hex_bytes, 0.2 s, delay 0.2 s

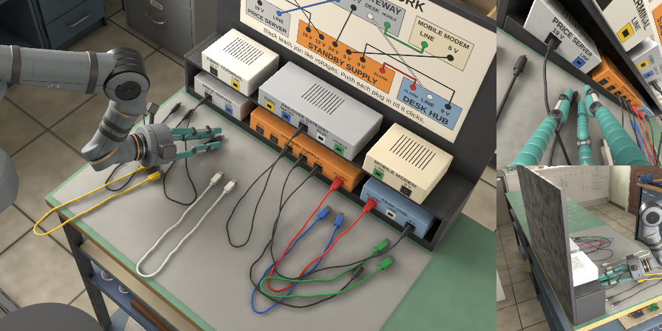R -44 1235 1023, 83 33 44, 29 -94 15, 28. Base. Camera 1257, 3 80 60, 100 -4 0

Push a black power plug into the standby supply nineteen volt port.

80B7FB806800800800FFF800800800
